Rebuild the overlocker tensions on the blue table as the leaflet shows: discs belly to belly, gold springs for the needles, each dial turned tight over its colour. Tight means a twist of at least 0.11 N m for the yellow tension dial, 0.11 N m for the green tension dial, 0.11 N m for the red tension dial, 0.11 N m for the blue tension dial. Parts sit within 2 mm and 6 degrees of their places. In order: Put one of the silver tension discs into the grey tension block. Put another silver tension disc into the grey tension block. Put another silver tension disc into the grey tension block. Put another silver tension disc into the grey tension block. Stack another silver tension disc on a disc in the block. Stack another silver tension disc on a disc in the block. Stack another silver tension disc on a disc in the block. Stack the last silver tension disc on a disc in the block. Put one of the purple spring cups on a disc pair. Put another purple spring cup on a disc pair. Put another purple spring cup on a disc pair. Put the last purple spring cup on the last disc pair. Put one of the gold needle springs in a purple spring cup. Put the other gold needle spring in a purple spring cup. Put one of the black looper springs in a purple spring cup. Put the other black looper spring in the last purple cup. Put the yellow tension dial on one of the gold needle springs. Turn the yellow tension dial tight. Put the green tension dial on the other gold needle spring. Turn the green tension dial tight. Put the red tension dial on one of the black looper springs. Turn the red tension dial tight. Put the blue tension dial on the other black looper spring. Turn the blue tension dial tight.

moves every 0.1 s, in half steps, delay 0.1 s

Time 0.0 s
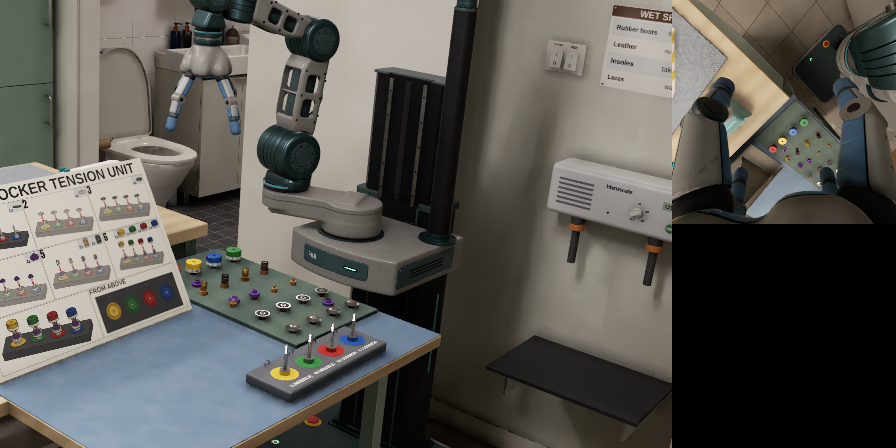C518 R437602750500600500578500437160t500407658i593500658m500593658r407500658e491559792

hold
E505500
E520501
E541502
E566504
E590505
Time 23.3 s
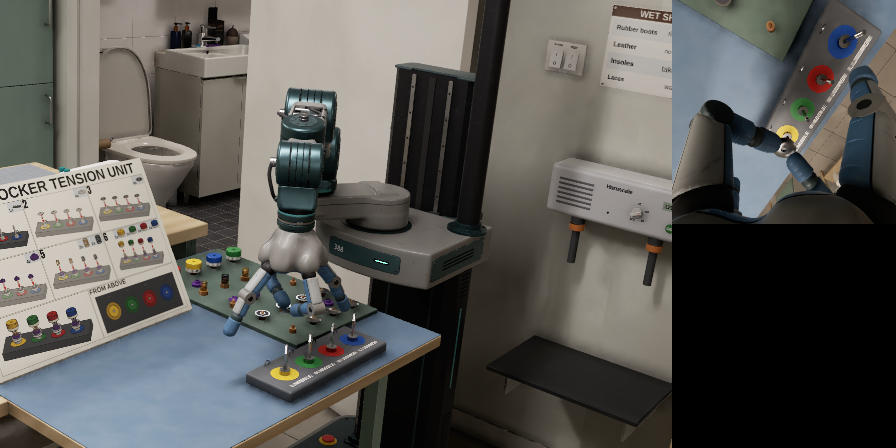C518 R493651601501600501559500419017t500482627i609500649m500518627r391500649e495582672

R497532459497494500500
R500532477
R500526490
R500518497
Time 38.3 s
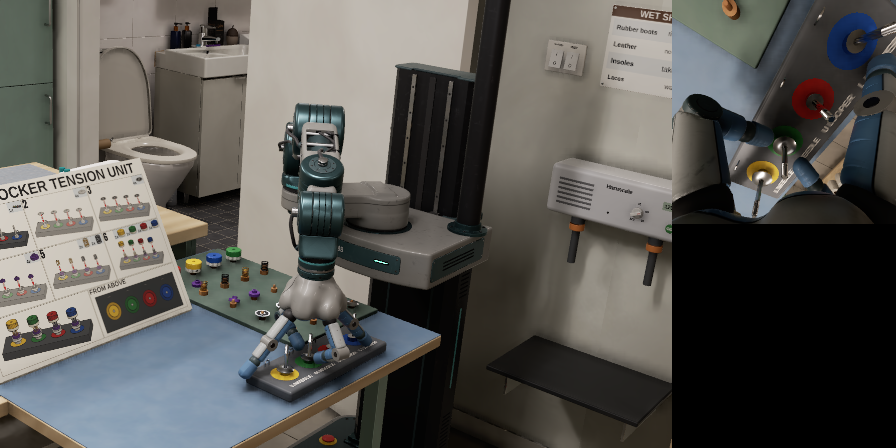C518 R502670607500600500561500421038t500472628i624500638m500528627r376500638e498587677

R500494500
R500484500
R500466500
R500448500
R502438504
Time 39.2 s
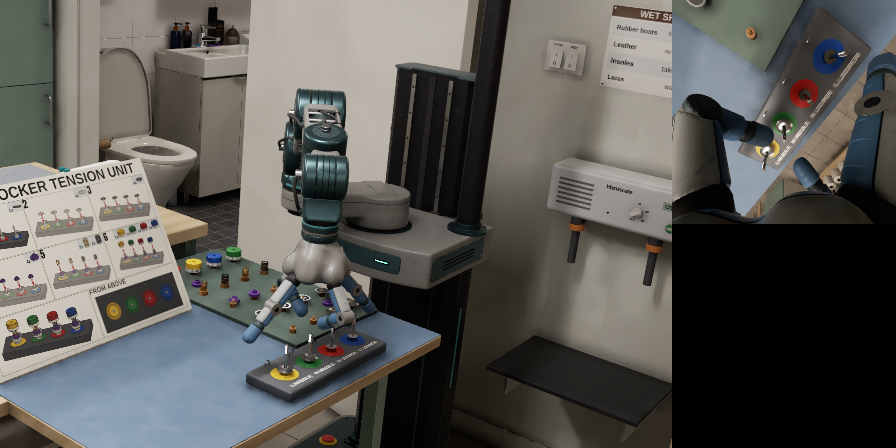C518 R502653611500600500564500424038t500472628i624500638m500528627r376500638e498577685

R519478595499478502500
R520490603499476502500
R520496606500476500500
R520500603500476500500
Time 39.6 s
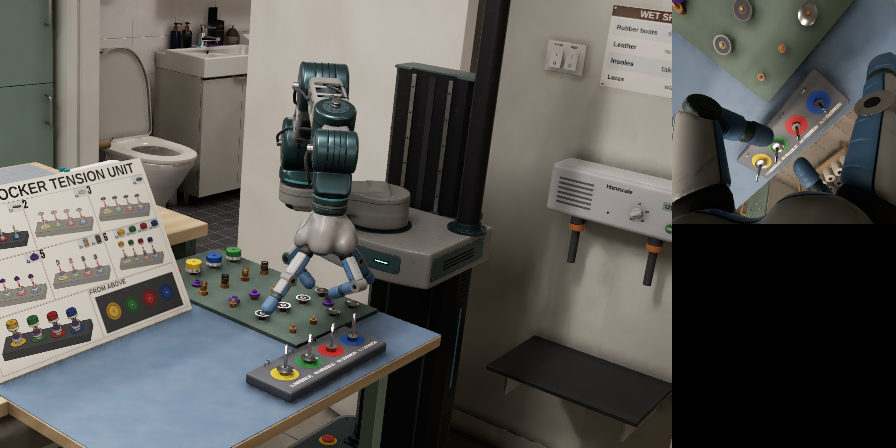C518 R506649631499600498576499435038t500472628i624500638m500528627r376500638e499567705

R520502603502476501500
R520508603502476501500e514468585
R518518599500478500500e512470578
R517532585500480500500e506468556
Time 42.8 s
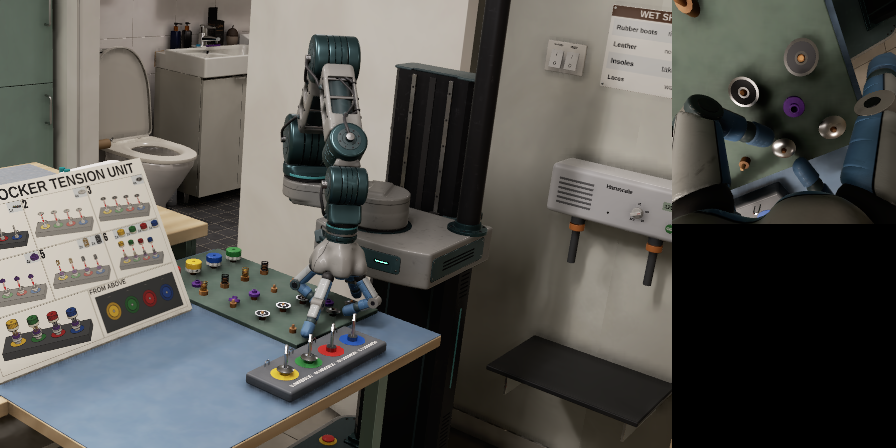C518 R512674665499600496592500461031t500475628i624500638m500525627r376500638e503560720

Rt500505500m500495500
Rt500505500m500495500
Rt500505500m500495500
Rt500505500m500495500
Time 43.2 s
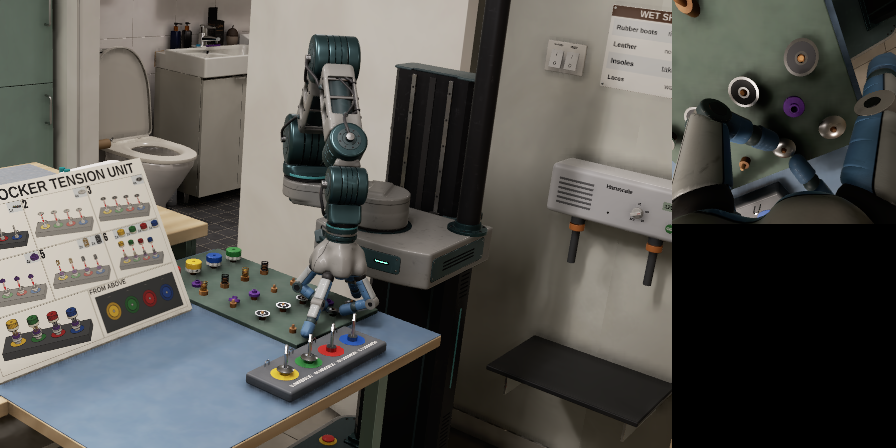C518 R512674665499600496592500461020t500481628i624500638m500520627r376500638e503560720

Rt500505500m500495500
Rt500501499m500499499
Rt500502498i495500505m500497498r503500503
Ri493500506r505500504
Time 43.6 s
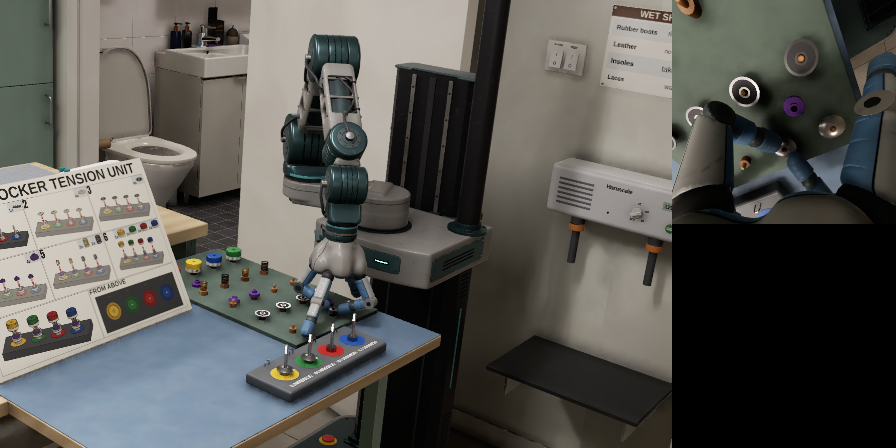C518 R512674665499600496592500461016t500483627i623500639m500518628r376500639e503560720

R500500500r506500505
R500494500i495500504m500497498r505500504
R500488500i495500504r507500505
R500482500i494500504r507500505
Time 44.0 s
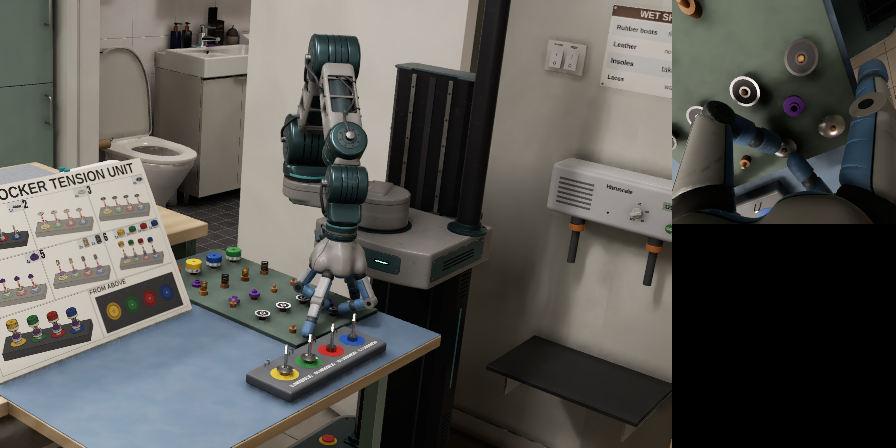C518 R512673665499600496592500461016t500483627i616500645m500518628r383500644e503559720

R500478500i496500503r507500505
R500468500
R500452497503500500500i497500502r504500503
R500438487
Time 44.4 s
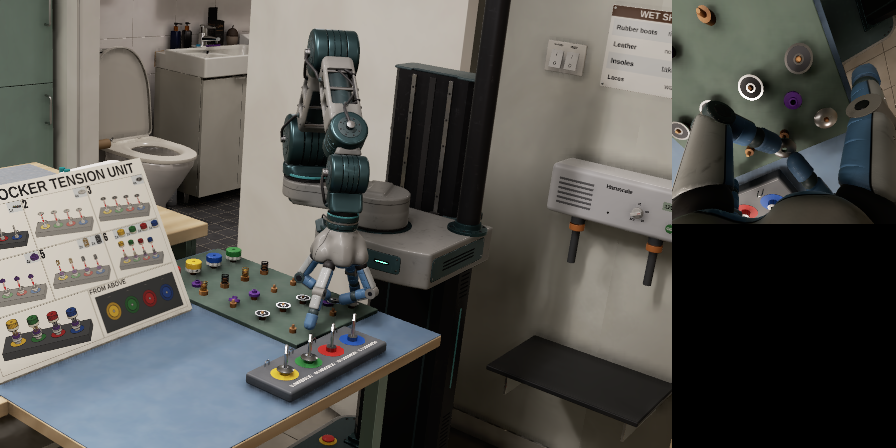C518 R512666665499600497592500461016t500483627i612500648m500518628r389500649e502557723

R498426470
R499426450
R498438429503498500500
R497460411
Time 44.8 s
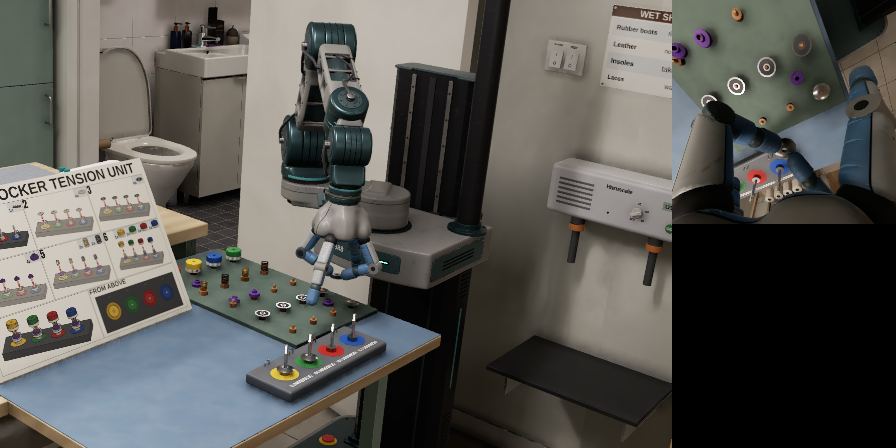C518 R512651656499600498592500462016t500483627i610500649m500518628r391500650e500555721

R496480397e501534416
R495496394501500498500e500544410
R497506395
R498514403500500500500
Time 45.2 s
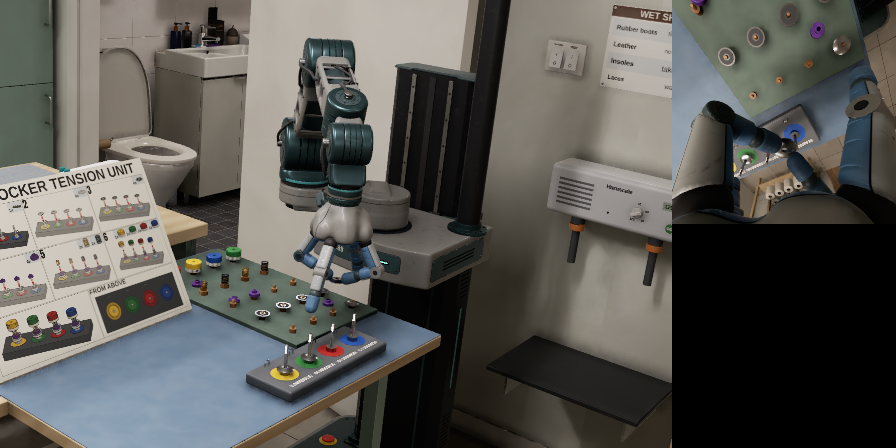C518 R511649634500600500593500462016t500483627i610500649m500518628r391500650e501563703

R498522419
R499528440500500500500
R497532462
R499532479
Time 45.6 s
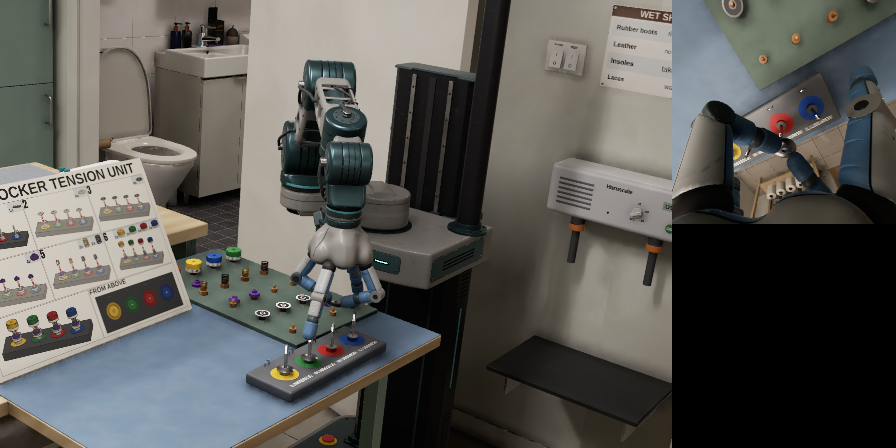C518 R511654621500600501593500462016t500483627i610500649m500518628r391500650e502570689

R501524493
R500516497
R500512500
R500508500
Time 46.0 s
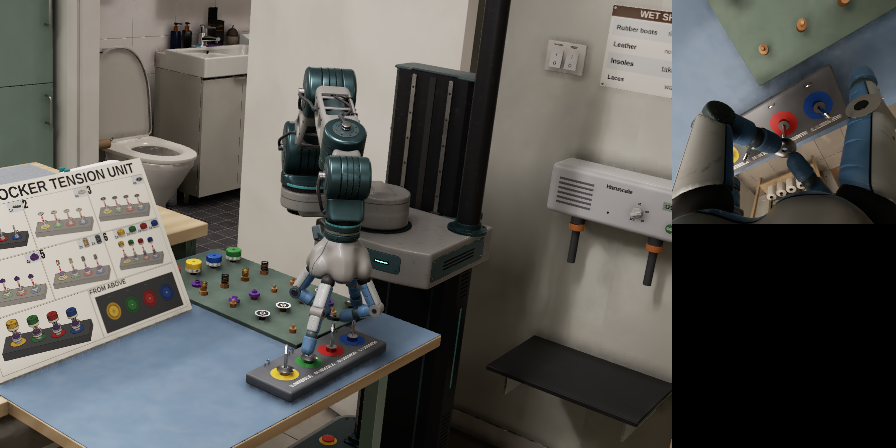C518 R511658620500600500593500462016t500483627i610500649m500518628r391500650e502572688

hold
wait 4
R499502502
R498504503
R499506502
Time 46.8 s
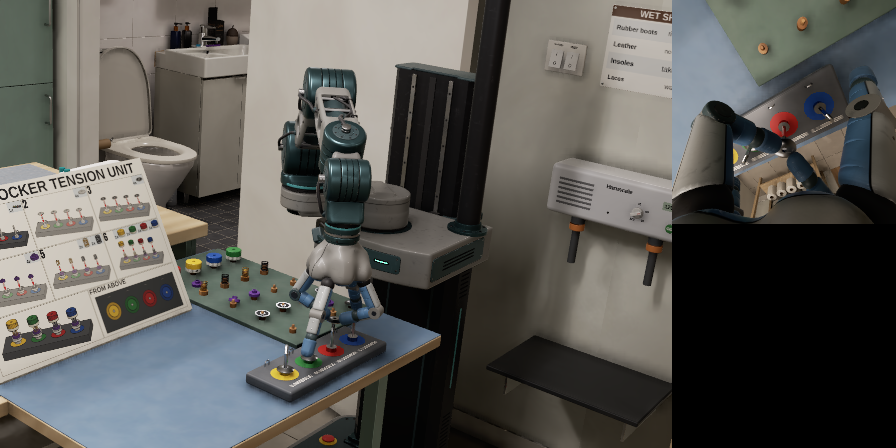C518 R511659620500600500593500462016t500483627i610500649m500518628r391500650e502572688

R500508500
R500510500
R500508500
R500504500
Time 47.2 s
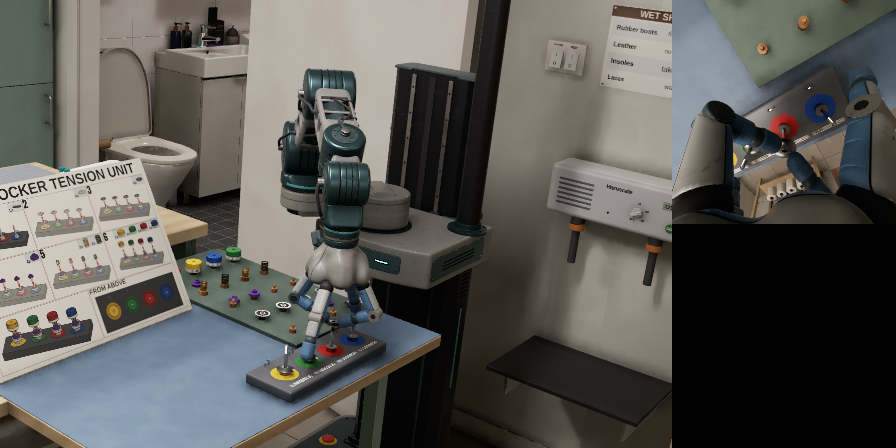C518 R511661620500600500593500462016t500483627i610500649m500518628r391500650e502572687

R500502500
hold
hold
hold
R500510500r499500499
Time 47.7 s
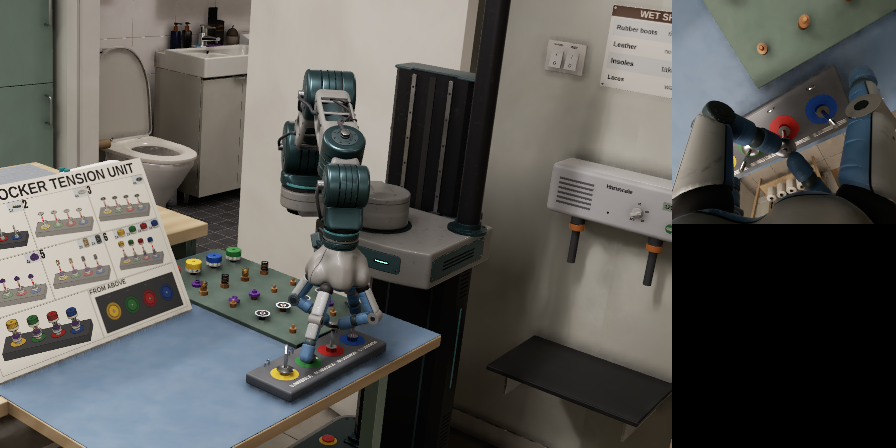C518 R511661620500600500593500462016t500483627i610500649m500518628r391500650e502572687

R500522500i502500499m500498499r498500498
R500532500t500501500i504500497r496500497
R500534500i505500497r495500497
R500528500i505500496r495500497
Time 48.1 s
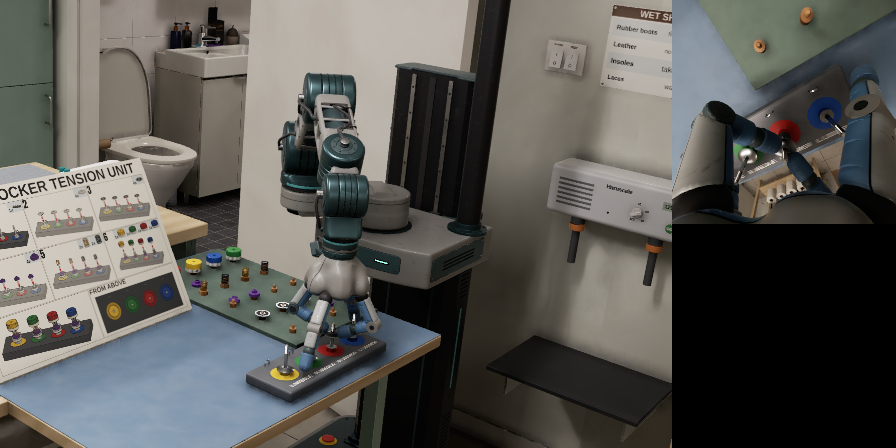C518 R511667620500600500593500462016t500483628i613500647m500518628r387500647e502575686

R499520502i504500497r496500497
R500512500i504500497r497500498
Ri505500496r498500498e499510502
hold
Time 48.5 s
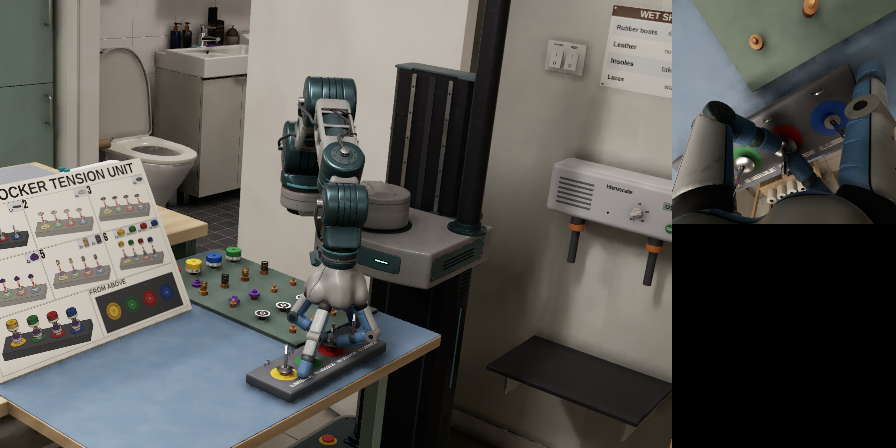C518 R511670620500600499593500462016t500483628i618500644m500518628r381500643e502576686

hold
Ri502500498r499500500
hold
R499500502m500499499
Rt500498499i501500499m500502499r499500499
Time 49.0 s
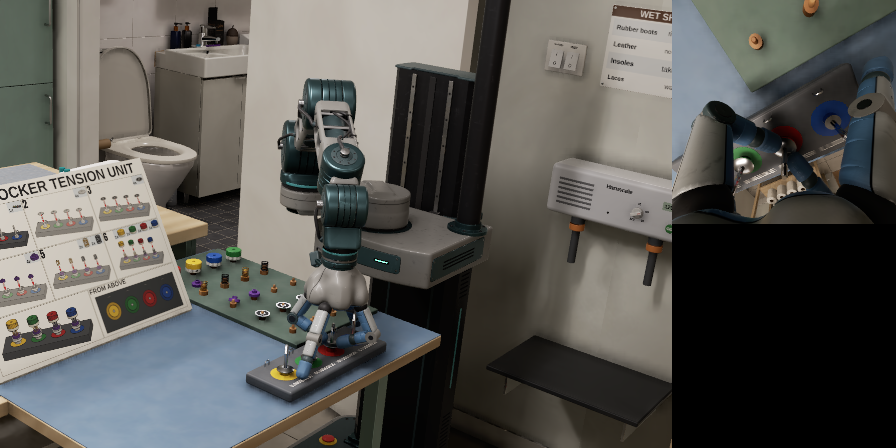C518 R511670620500600500593500462016t500483628i621500641m500518628r379500641e502576686

Rt500492500i502500498m500507500r501500500
Rt500489500i503500497m500510500r501500500
Rt500491500m500509500r498500499
Rt500495500r498500498
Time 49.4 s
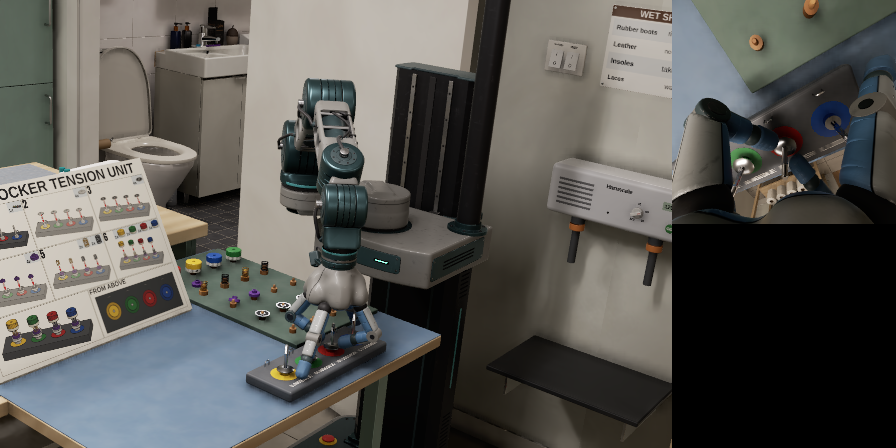C518 R511670620500600500593500462031t500475628i623500639m500525628r379500641e502576686

Rm500502500
Rr498500498
R500498500r499500499
R500488500
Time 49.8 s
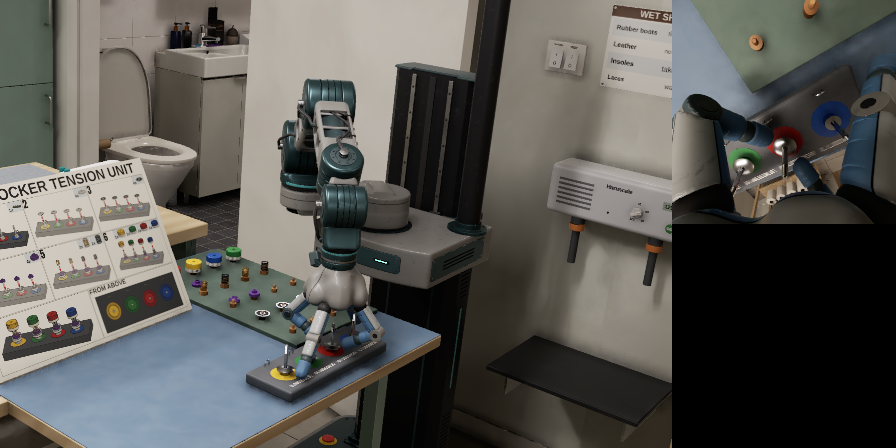C518 R511670620500600500593500462038t500472628i624500638m500528628r376500638e502576686

R500472500
R500450500
R500434503
R501432511500504500500
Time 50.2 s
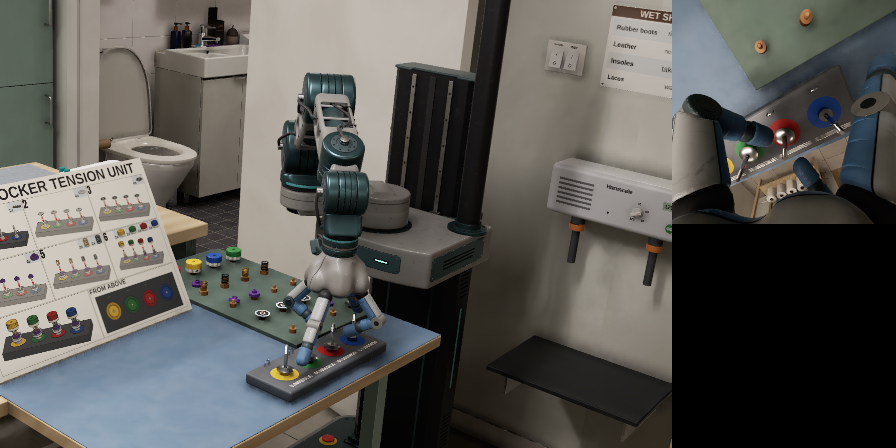C518 R511661620500600500593500462038t500472628i624500638m500528628r376500638e502572688

R506438525500508500500
R510450554500516500500
R517464585499522502500
R519478605499526502500
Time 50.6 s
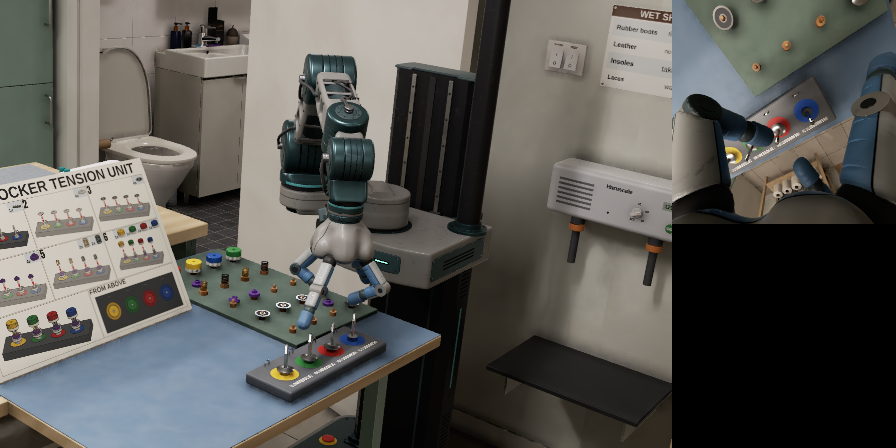C518 R513650631500600499588500452038t500472628i624500638m500528628r376500638e502564700

R522488610500526500500e504464598
R521498612500526500500
R521502614500526500500
R522508613502528501500
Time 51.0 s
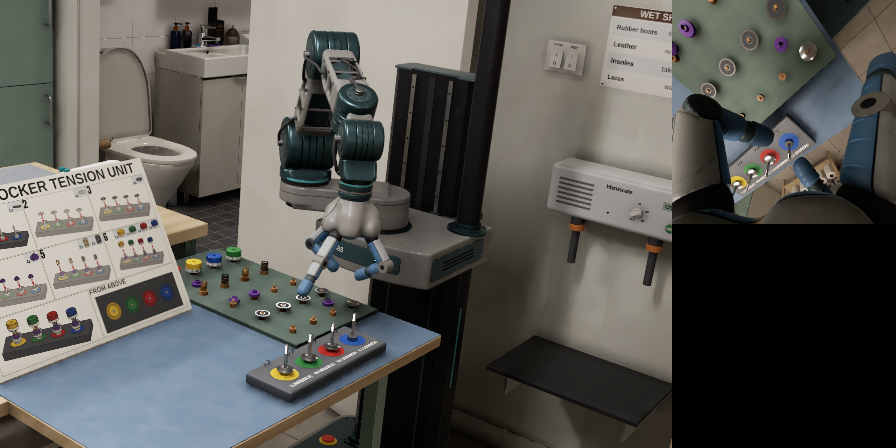C518 R517649654499600497577499436038t500472628i624500638m500528628r376500638e502556720

R522518607503528500500
R519532592503524500500e502476555
R514544575500520500500e500482528
R509550546500516500500e500490503
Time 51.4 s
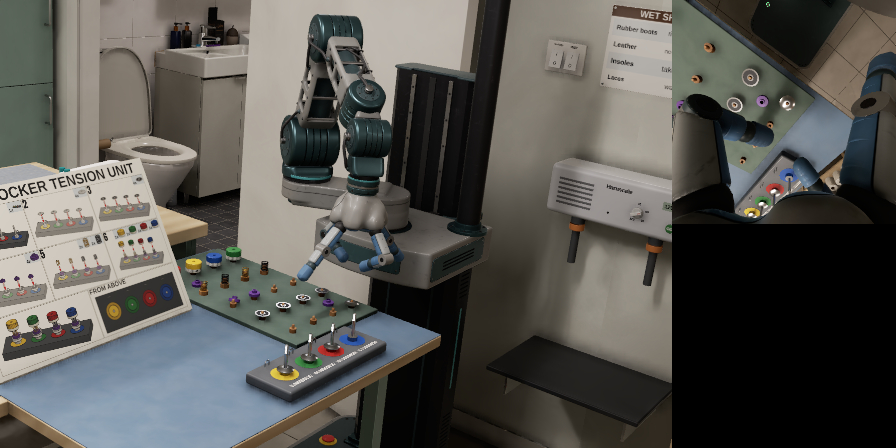C518 R520655673497600497564499423038t500472628i624500638m500528628r376500638e503550733

R504546524502512501500e502498484
R501534508
R500526503501502498500
R499516502
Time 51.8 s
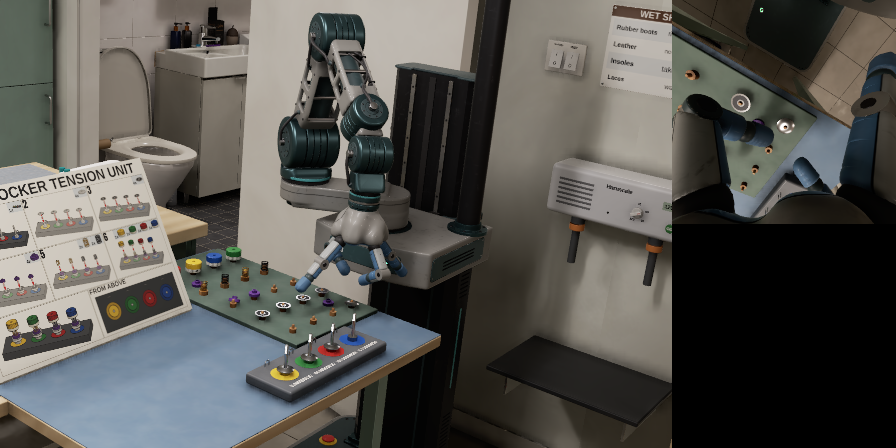C518 R521663677497600498560500420038t500472628i624500638m500528628r376500638e504551730

R500510500
hold
R500502500
hold
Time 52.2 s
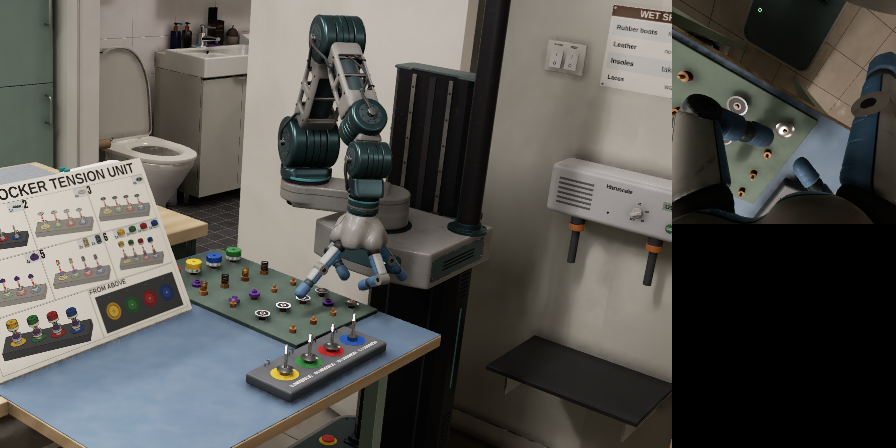C518 R521664677498600498560500420038t500472628i624500638m500528628r376500638e504551729

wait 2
R500508500
R500516500
R500528500
R500534500
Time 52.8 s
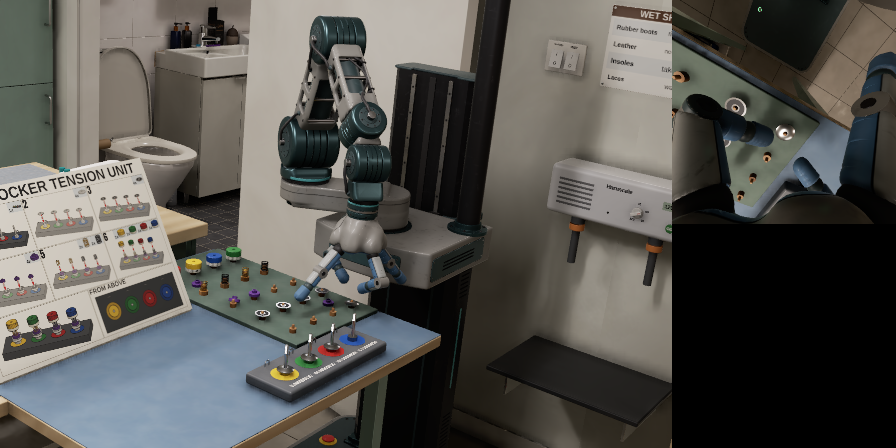C518 R521667677497600498560500420038t500472628i624500638m500528628r376500638e505552727

R500534500
R500528500
R500522500
R500514500
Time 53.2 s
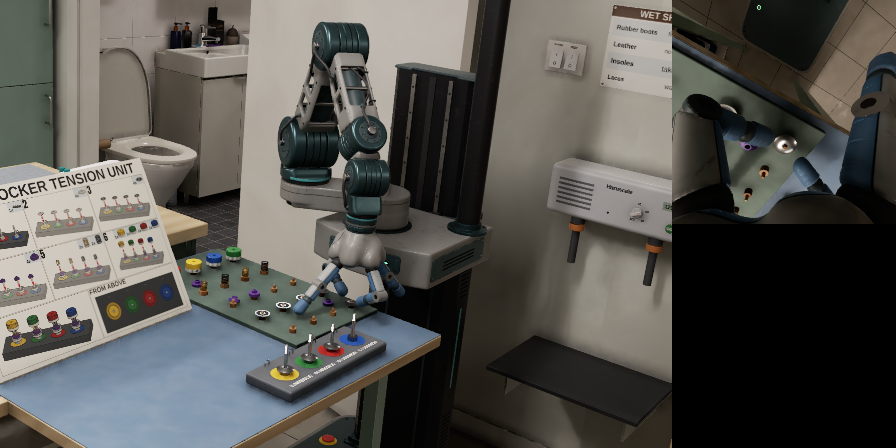C518 R521674677497600498560500420038t500472628i624500638m500528628r376500638e506554723

R502508501
hold
hold
hold
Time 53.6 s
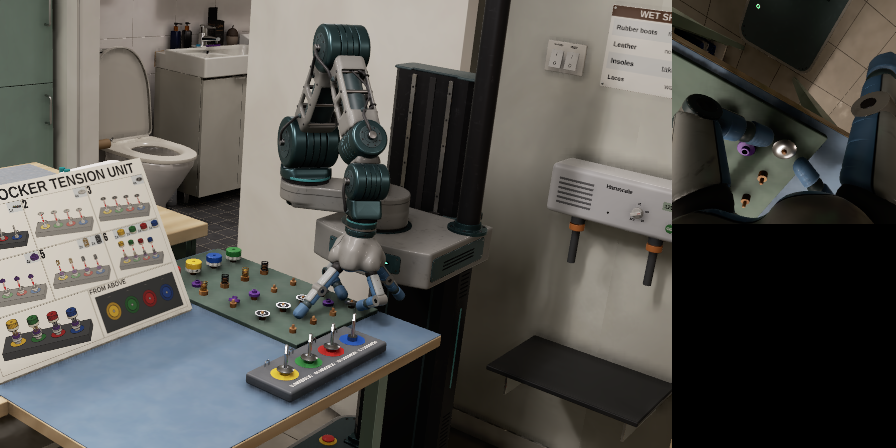C518 R521675677497600498560500420038t500472628i624500638m500528628r376500638e506555722

Rt500505500m500495500
hold
Rt500505500m500495500
Rt500505500m500495500
Rt500505500m500495500
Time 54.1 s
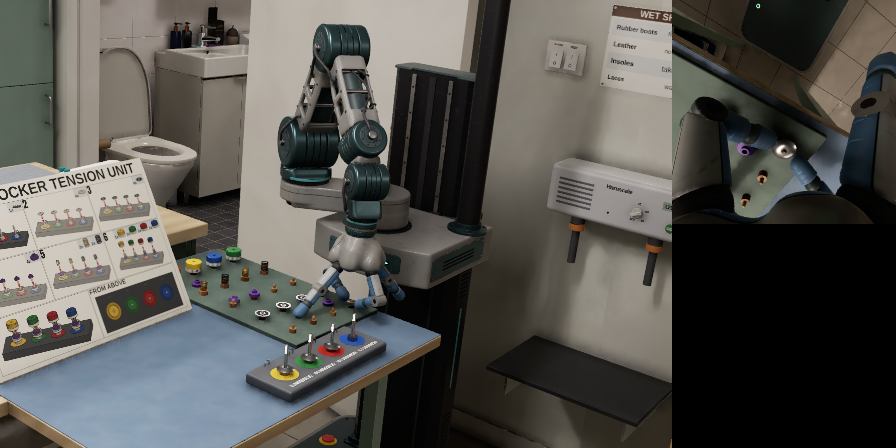C518 R521675677497600498560500420026t500478628i624500638m500523628r376500638e506555722

Rt500505500m500495500
Rt500505500m500495500
Rt500500499m500499499
Rt500501498i497500502m500498497r504500504
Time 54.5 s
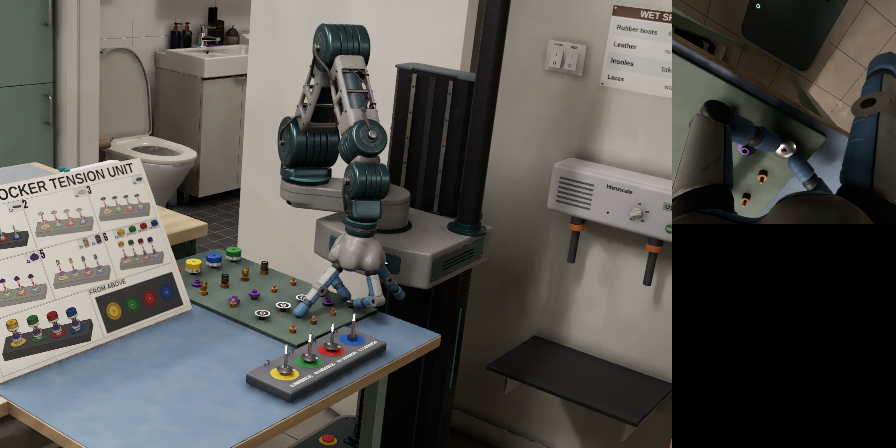C518 R521674677498600498560500420018t500482628i624500638m500519628r376500638e506555722

Ri495500504m500499498r506500506
R500500500t500502500i493500506m500498499r507500506
R500498500t500502500i493500505
R500494500i494500505
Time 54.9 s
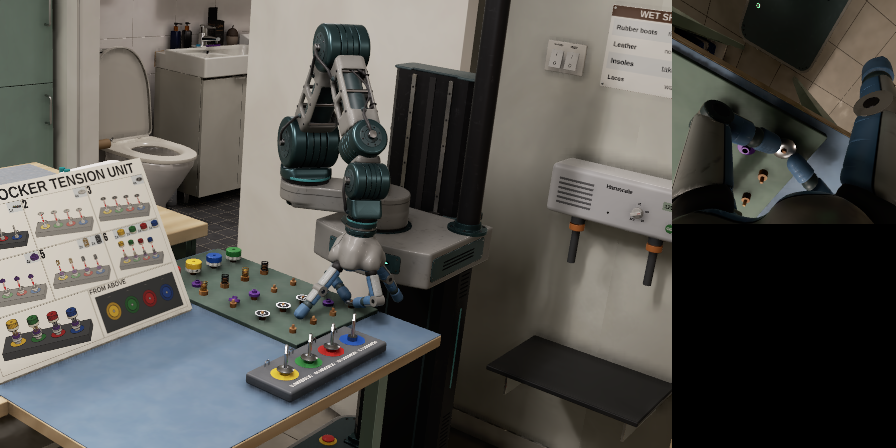C518 R521674677497600498560500420017t500483627i618500643m500518627r379500641e506555723

R500490500i493500505r505500504
R500484500r506500504
R500478500500500500500i495500503r505500504
R500466500500498500500i497500502r505500504
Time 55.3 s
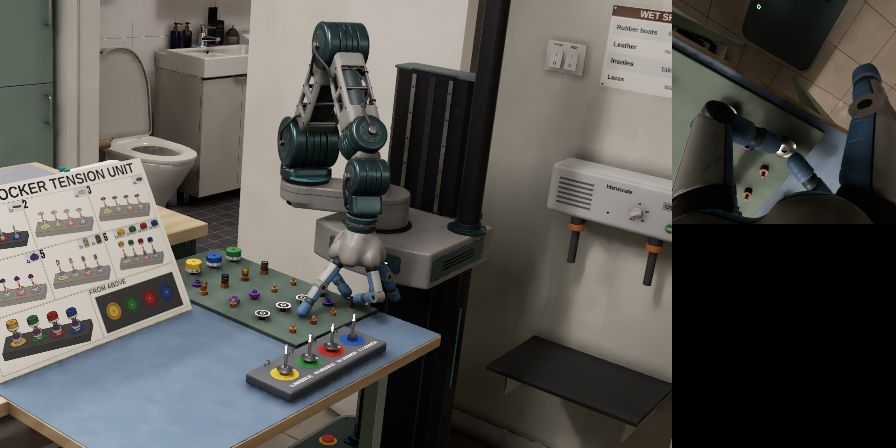C518 R521671677497600498560500420017t500483627i611500648m500519627r386500646e506553724

R500452497500494500500r505500503
R500438487500486500500r501500501
R498426473501480498500
R498426452503476500500r501500500
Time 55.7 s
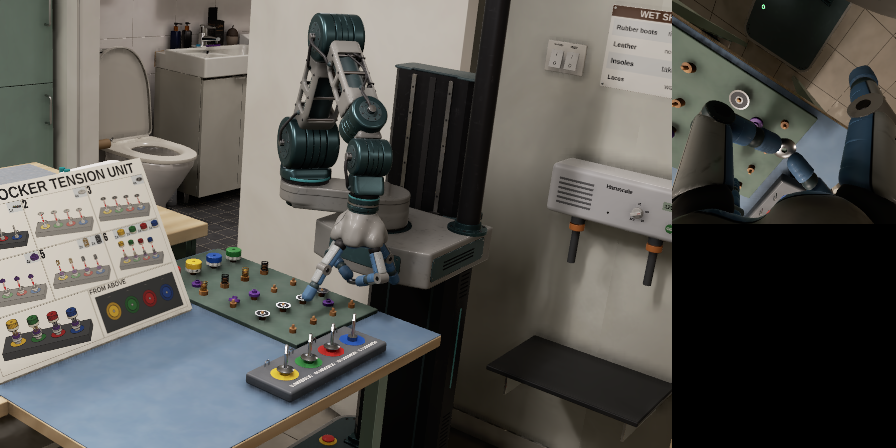C518 R521659674498600497567499426017t500483627i610500649m500518627r388500648e503550730

R498438429503474500500r498500499
R499458412503472500500
R499478399501472498500m500498499r501500500
R497494395501472498500r499500499
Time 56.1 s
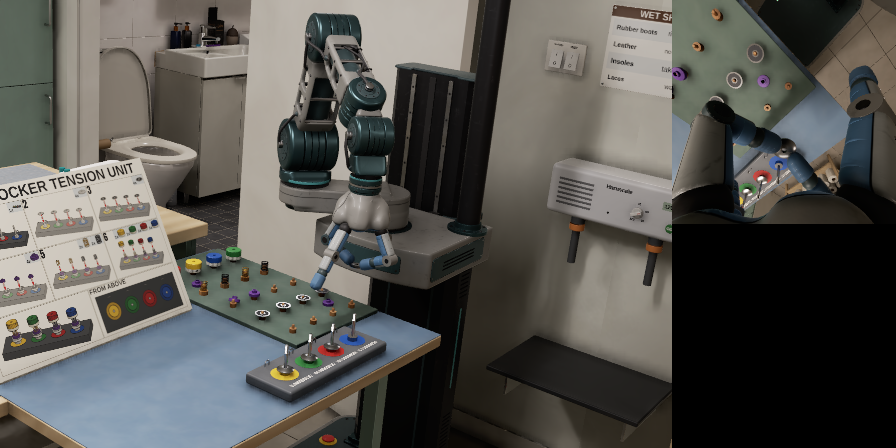C518 R521649657499600499580500440016t500483627i610500649m500518627r387500647e502551719

R497504395500472500500e510536413
R498514406500474500500r502500501e510538421
R498524422500478500500e509534428
R498530439500484500500e507528444
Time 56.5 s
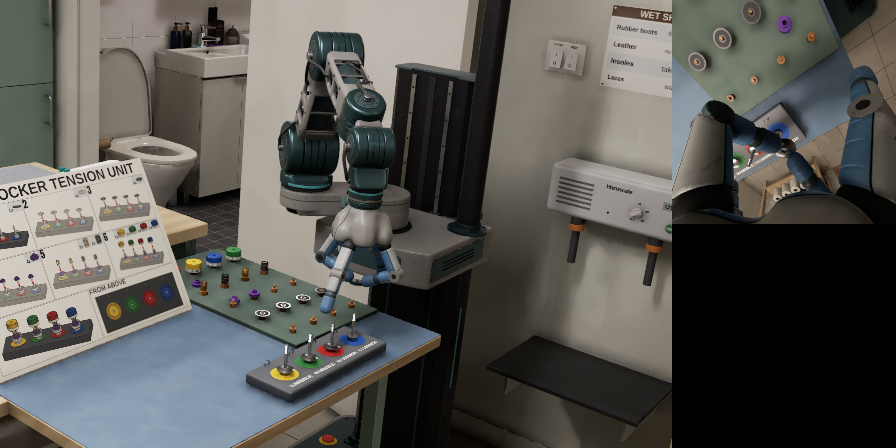C518 R521651638500600501590500456016t500483627i610500649m500518627r389500648e504558702

R498532460499488502500e506526461
R499530482497492500500
R499524494497496500500
R498518499
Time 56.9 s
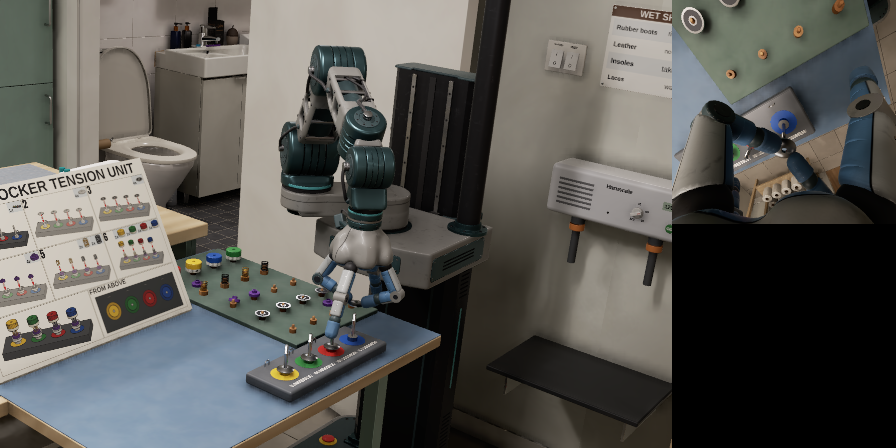C518 R520657632500600500593500462016t500483627i610500649m500518627r390500649e505563696

R500510500
R500506500
hold
hold
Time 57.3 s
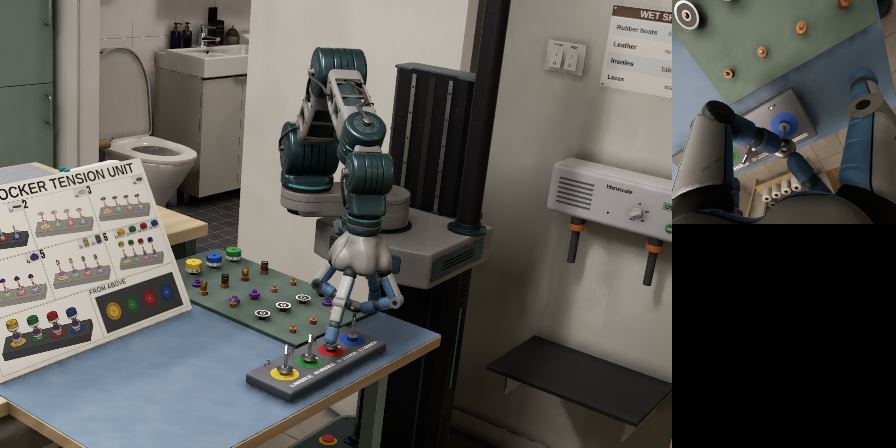C518 R520659632500600500593500462016t500483627i610500649m500518627r390500649e505563696

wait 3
R500502500
R500504500
R502508501
R502510501
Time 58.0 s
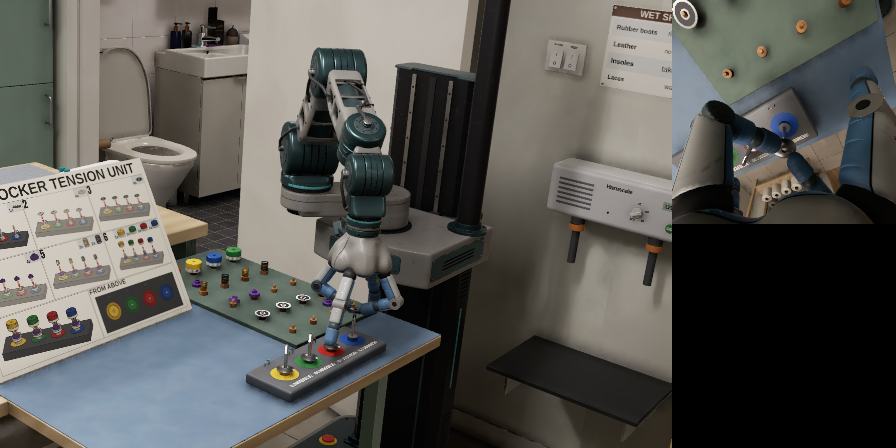C518 R520660632500600500593500462016t500483627i610500649m500518627r390500649e505563696

R500510500
R500508500
hold
hold
